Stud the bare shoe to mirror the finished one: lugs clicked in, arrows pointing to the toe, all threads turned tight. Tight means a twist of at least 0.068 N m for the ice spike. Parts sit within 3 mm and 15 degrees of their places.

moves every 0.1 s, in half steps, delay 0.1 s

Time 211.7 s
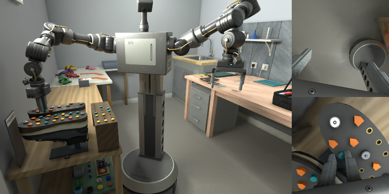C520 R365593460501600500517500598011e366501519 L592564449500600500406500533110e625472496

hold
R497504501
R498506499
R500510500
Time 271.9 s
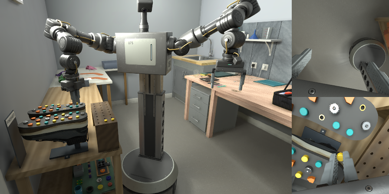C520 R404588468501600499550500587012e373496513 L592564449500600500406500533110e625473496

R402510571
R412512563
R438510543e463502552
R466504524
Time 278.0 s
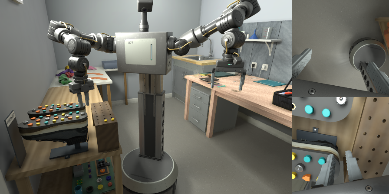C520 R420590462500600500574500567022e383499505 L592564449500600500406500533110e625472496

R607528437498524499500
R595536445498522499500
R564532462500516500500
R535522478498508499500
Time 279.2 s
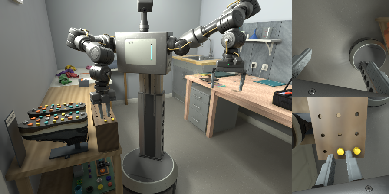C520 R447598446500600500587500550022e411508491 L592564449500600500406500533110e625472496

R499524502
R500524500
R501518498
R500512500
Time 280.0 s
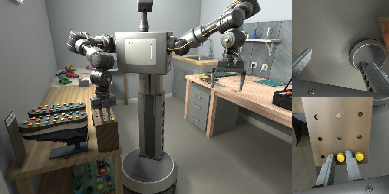C520 R447604446500600500587500550022e411512491 L592564449500600500406500533110e625472496

hold
hold
hold
R498498499
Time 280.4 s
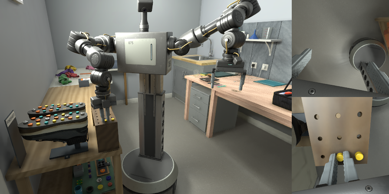C520 R447603446500600500587500550013e411512491 L592564449500600500406500533110e625472496

R498486499
R495470502
R476444511e475452513
R455428520e454428526
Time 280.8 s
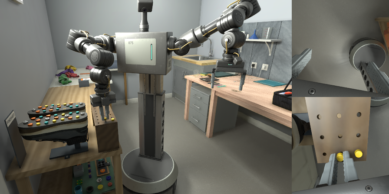C520 R447599446500600500586500550013e411510491 L592564449500600500406500533110e625472496

R423434532e432428536
R406456542e417450543
R391478547
R390492544
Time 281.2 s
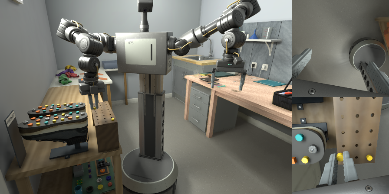C520 R431588453500600499587500550013e398497498 L592564449500600500406500533110e625473496

R392502545
R392504545
R393506546
R393508546
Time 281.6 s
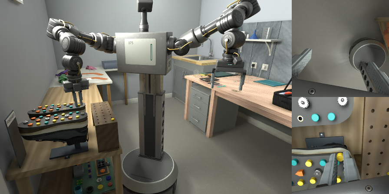C520 R409588462501600499587500550013e379496509 L592564449500600500406500533110e625473496

R399510544
R413510537
R440508524
R466504514
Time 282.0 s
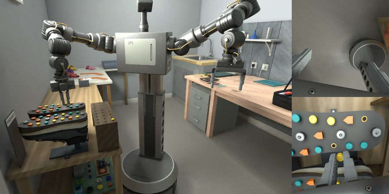C520 R389590470501600500587500550013e365497520 L592564449500600500406500533110e625473496

R489500506
hold
R500500500
hold
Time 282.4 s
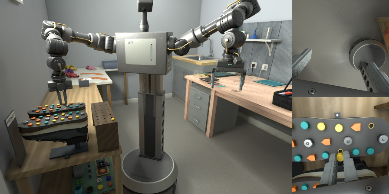C520 R387590472500600500587500550013e363498523 L592564449500600500406500533110e625473496

hold
R500510500
R501518498
R501524498
R500522500
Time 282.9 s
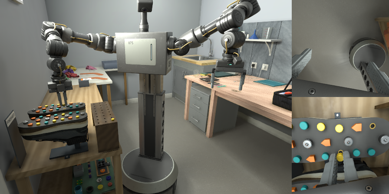C520 R387592471500600500587500550013e363499523 L592564449500600500406500533110e625473496

R499516502
R499512502
hold
hold
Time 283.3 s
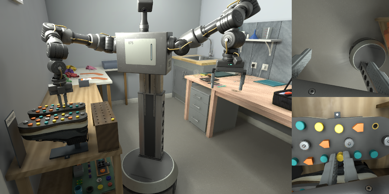C520 R387595471500600499587500550013e363501522 L592564449500600500406500533110e625472496

hold
hold
hold
R498504499500500500510
R498504499500500500504
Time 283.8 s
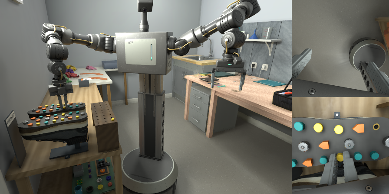C520 R387596471500600500587500550013e363501522 L592564449500600500406500533110e625473496

hold
R498500499
R500490500
R502480501
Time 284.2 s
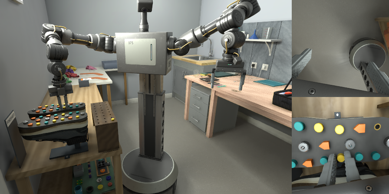C520 R387596471500600500587500550017e363502522 L592564449500600500406500533110e625473496

R502480501
R500486500500500500483
hold
R498500499
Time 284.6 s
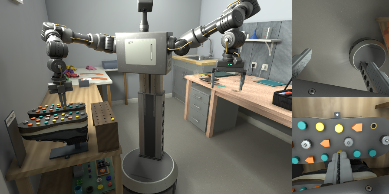C520 R387593471500600500587500550000e363500522 L592564449500600500406500533110e625473496

R500504500
R501504503
R501508503
R500514500
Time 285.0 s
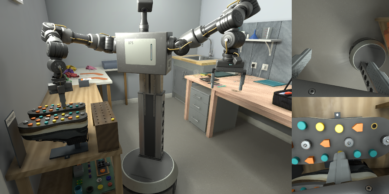C520 R387593471500600500587500550000e363500522 L592564449500600500406500533110e625473496

R498528499
R498538499
R498540499
R498534499503500499500
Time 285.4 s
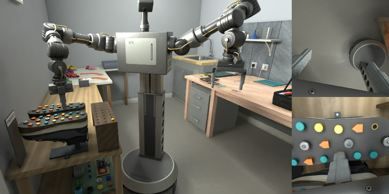C520 R387594472500600498587501550000e363501522 L593564450500600500406500533110e625472496

R498512499
R498492499
R498486499
hold
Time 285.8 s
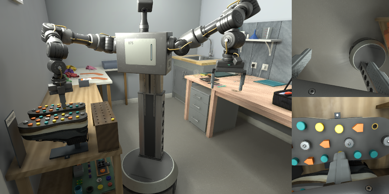C520 R387594471500600500587500550000e363501522 L592564448500600500406500533110e625473496

hold
hold
hold
hold
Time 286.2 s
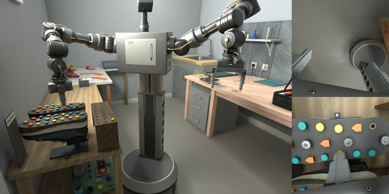C520 R387592472500600500587500550000e363500523 L592564449500600500406500533110e625473497

R508500497500500500522
R522496494500502500500
R550492484500504500500
R576490476500506500500
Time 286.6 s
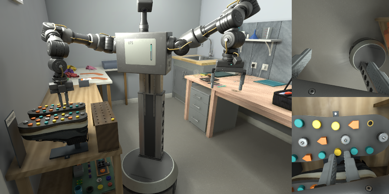C520 R389592471500600500587500549022e364500522 L592564449500600500406500533110e625473496

R599490466500506500500
R609490464500508500500
R613492464500508500500e579494438
R613496465500508500500
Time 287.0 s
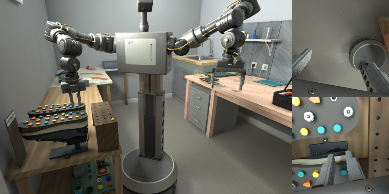C520 R409590464500600500590500545022e374499512 L592564449500600500406500533110e625473496

R613500465500508500500
R613508464500508500500
R612516463498508499500
R612526463498508499500
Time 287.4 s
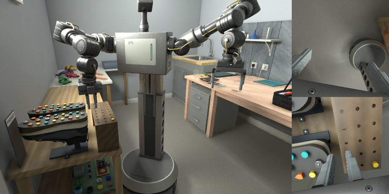C520 R432591456500600500592500540022e392500500 L592564449500600500406500533110e625472496

R606530467500508500500
R592528472500506500500
R565520480498504499500
R535514489
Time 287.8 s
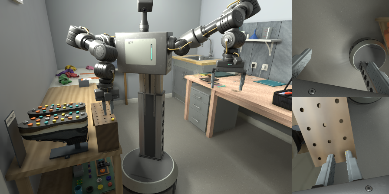C520 R453596450500600500594500535022e411506492 L592564449500600500406500533110e625472496

R511506496
hold
hold
hold
